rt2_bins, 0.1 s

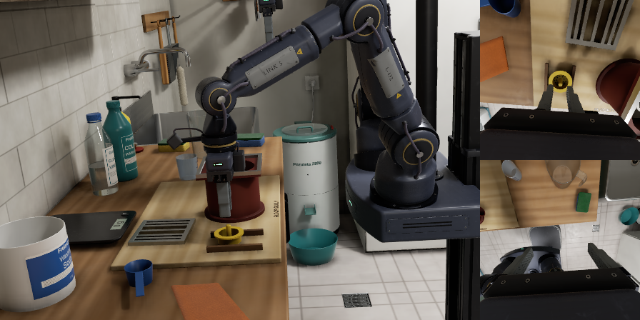R 366 -254 363, 0 0 -100, 0 -100 0, 110. L 465 420 89, 1 0 -100, 0 -100 0, 26. Base. Camera 339 1461 491, 8 -96 -28, -99 -6 -8

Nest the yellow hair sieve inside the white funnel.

0 128 128 128 128 128 128 0 128 128 122 128 128 128 195 128 128 128
